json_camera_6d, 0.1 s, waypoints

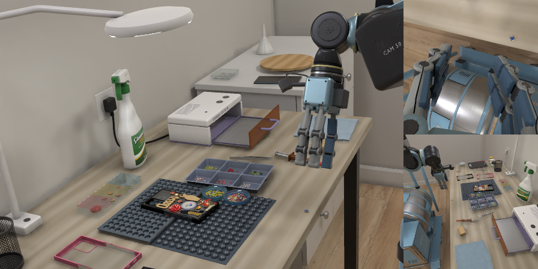R 229 47 1060, -14 99 1, 55 7 83, 59. Camera 618, -11 -92 -38
{"arm": {"position": [0.229, 0.047, 1.060], "rotation": [-0.822, -0.117, 0.557, 0.553, 0.071, 0.830], "gripper": 0.059}}

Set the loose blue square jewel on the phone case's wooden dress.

{"arm": {"position": [0.235, 0.055, 1.071], "rotation": [-0.881, -0.207, 0.425, 0.434, 0.003, 0.901], "gripper": 0.055}}
